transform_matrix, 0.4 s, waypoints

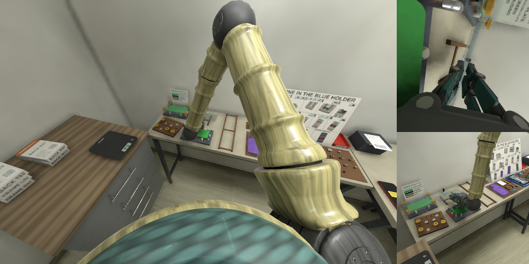R 793 -275 58, 76 -54 -35, 28 -21 94, 8. Base. Head -19 46. Camera 127 -27 664, 66 -23 -72, -33 -95 0
matrix: 0.583 0.282 0.762 0.793 0.813 -0.207 -0.545 -0.275 0.004 0.937 -0.350 0.058; gripper: 0.008
base: 0.000 0.000 0.000
head: -0.331 0.803

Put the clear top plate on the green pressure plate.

matrix: 0.578 0.189 0.794 0.745 0.816 -0.136 -0.562 -0.242 0.002 0.972 -0.233 0.086; gripper: 0.006
head: -0.329 0.802
